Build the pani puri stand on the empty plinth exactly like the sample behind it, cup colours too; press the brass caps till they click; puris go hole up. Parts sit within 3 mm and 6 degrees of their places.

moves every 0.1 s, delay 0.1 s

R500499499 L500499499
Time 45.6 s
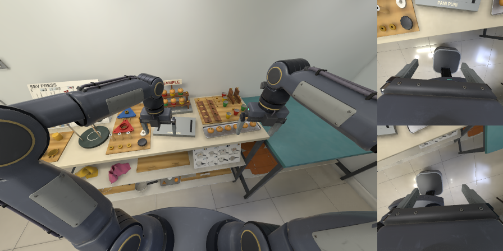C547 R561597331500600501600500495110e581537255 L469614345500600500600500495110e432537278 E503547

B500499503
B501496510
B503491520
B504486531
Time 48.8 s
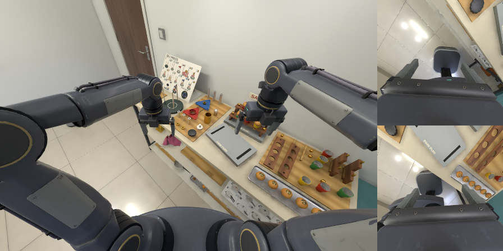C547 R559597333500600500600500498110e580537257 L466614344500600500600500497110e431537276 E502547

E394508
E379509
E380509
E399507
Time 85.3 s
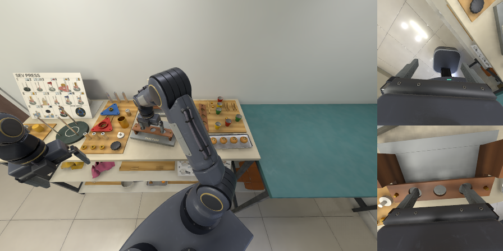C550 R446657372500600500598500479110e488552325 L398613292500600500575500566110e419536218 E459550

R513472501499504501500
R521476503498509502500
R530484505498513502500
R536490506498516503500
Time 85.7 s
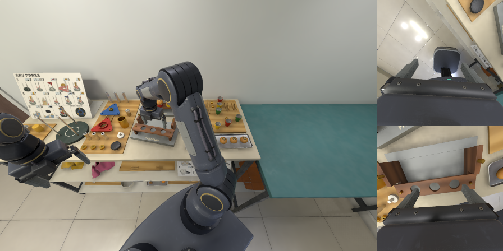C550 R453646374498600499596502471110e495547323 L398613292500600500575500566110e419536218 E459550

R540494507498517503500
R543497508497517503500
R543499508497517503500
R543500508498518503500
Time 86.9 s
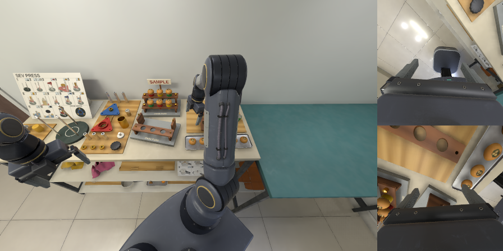C550 R506645388481598496546505411110e521543325 L398613292500600500575500566110e419536218 E459550

R528499525497517503500
R525500528498517503500
R522502530498517503500
R520505530498516503500
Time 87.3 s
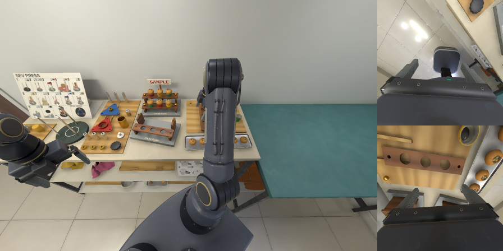C550 R518645400476597497521503402110e522548333 L398613292500600500575500566110e419536218 E459550

R517512527498514502500
R513518520499511501500
R508520512500506501500
R504518505
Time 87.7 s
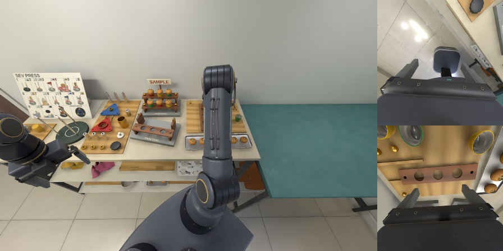C550 R525652411472596499502500400110e523558343 L398613292500600500575500566110e419536218 E459550

R501511501
hold
hold
hold
hold
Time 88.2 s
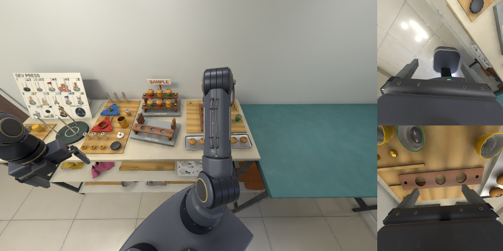C550 R525656412472596500502500400110e523561346 L398613292500600500575500566110e419536218 E459550

hold
R499498498
R499498497
hold
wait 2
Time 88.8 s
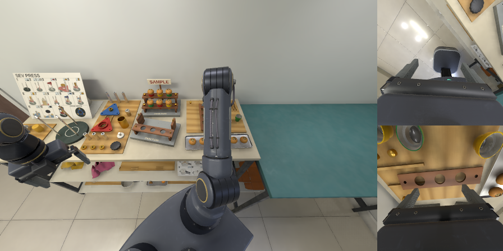C550 R525656411472596500502500400110e523561346 L398613292500600500575500566110e419536218 E459550

R500509498
R501518497
R502521497501501500500
R502520498
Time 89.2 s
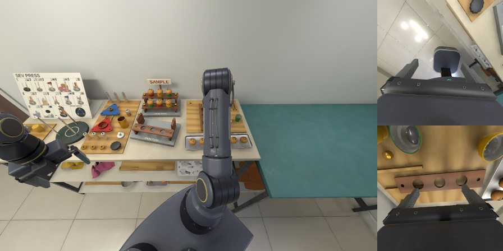C550 R525661411472596500502500400110e523562347 L398613292500600500575500566110e419536218 E459550

R500516499
R498511499
R498506499
hold
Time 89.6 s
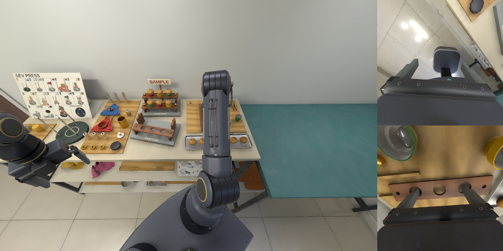C550 R525668411472596501501501400110e523565349 L398613292500600500575500566110e419536218 E459550

hold
R501498499500500500460
R500498499500500500460
R500499498500500500460
R500499498
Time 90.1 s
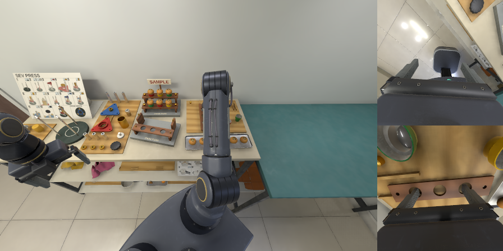C550 R525668411472596500501501400110e523566350 L398613292500600500575500566110e419536218 E459550

R500498499500500500460
R500498499500500500490
R500499499500500500490
R500499499500500500490
hold
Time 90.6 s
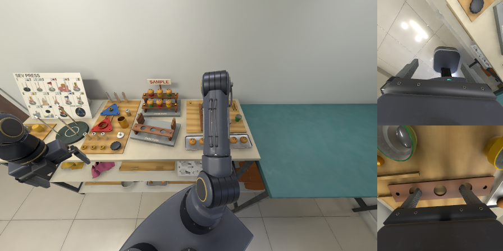C550 R525668411472596500501500400099e523566350 L398613292500600500575500566110e419536218 E459550

hold
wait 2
R499484496
R499471492501499500500
R497467482501494499500e497476481
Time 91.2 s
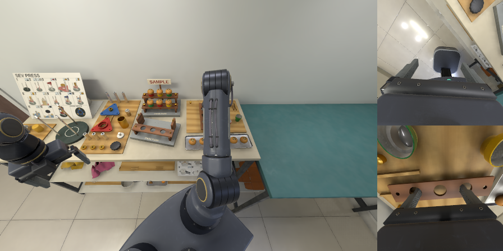C550 R525664410472596500501501400099e523564348 L398613291500600500575500566110e419536218 E459550

R495472473501488498500e496474477
R492480470502485497500
R490486470502483497500
R485488473502482497500
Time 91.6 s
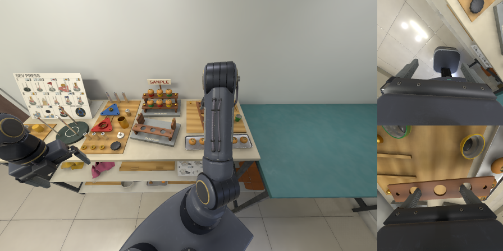C550 R522654399475597498519503402099e523553339 L398613292500600500575500566110e419536218 E459550

R478488477502482497500
R469487481502482497500
R462487486503482497500
R457486491503482496500
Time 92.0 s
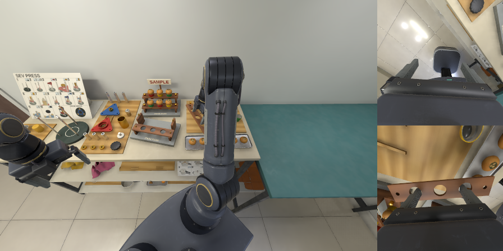C550 R511649390481598496546505411099e521546330 L398613292500600500575500566110e418536218 E459550

R454486495502482496500
R454486497502482497500
R456487498502483498500
R456487499503483497500
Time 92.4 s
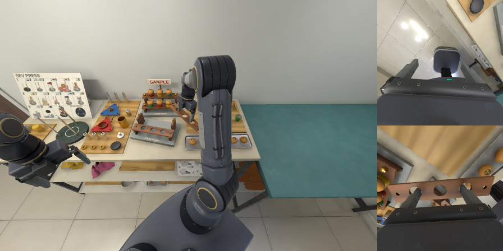C550 R489642389488599495571505430099e513544326 L398613292500600500575500566110e419536218 E459550

R457488499503482497500
R457487499503482497500
R457487499502482497500
R455489499502482497500
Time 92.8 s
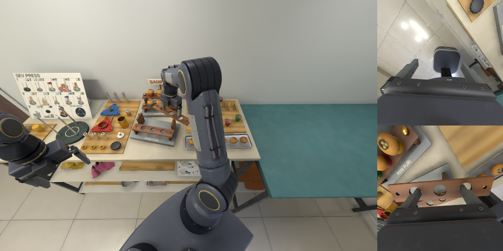C550 R472637389494600497586504449099e506545326 L398613292500600500575500566110e419536218 E459550

R454491499503482497500
R459497499503482497500
R469504499502484498500
R480511499501490499500
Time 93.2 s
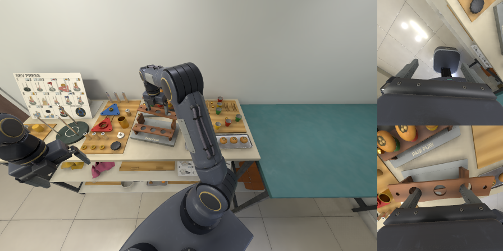C550 R454635389499600499596500474099e496550327 L398613292500600500575500566110e419536218 E459550

R490515500
R497511500
R500503499
hold
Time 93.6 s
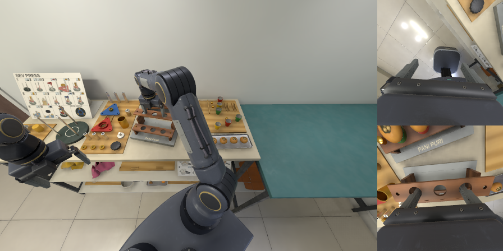C550 R449640389500600500598500479099e491553329 L398613291500600500575500566110e419536218 E459550

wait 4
R501500500
hold
R501499499
hold
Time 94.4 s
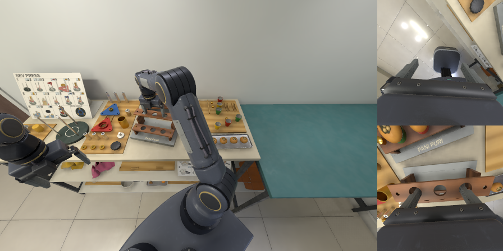C550 R449640389500600500598500479099e491553329 L398613292500600500575500566110e419536218 E459550

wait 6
R501505498
R501511498501500500500
R501512498
R501510499
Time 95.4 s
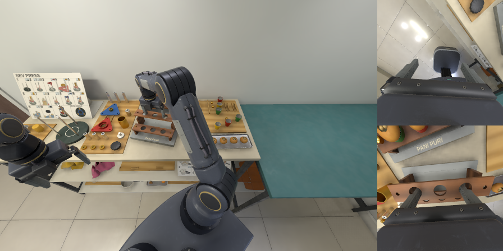C550 R450643388500600500598500479099e491553329 L398613292500600500575500566110e419536218 E459550

R501510499
R501509499
R501505499
hold
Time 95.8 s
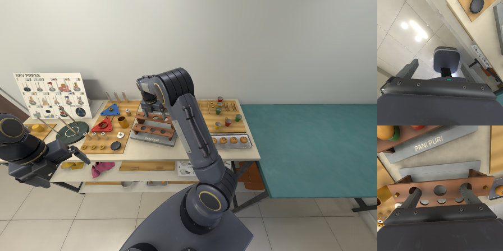C550 R450647388500600501598500479099e490555330 L398613292500600500575500566110e419536218 E459550

hold
R501502499500500500511
hold
hold
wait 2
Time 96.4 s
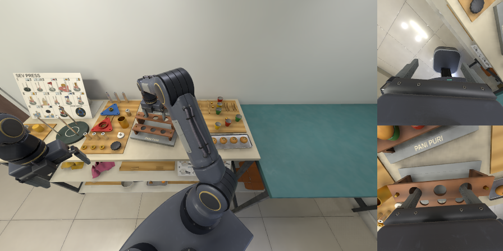C550 R450648388500600500598500479104e490555330 L398613292500600500575500566110e419536218 E459550

hold
R500498499
hold
hold
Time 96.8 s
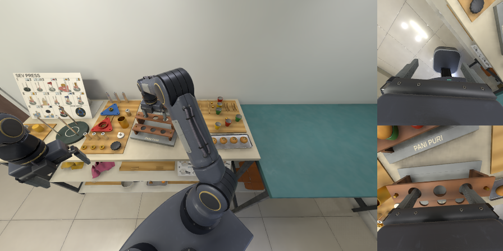C550 R450648388500600500598500479110e490555330 L398613292500600500575500566110e419536218 E459550

hold
R505487499
R512476500501499500490
R528476501502499499500
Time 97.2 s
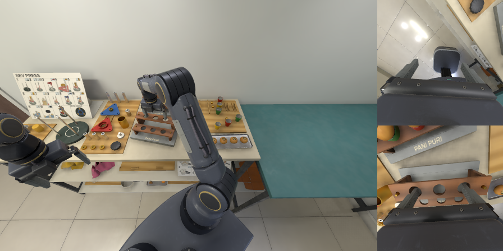C550 R451645388500600501598500479110e491554329 L398613291500600500575500566110e419536218 E459550

R544486501503498499482
R551495502504497500500
R554501502504498500489
R553504503504498499500
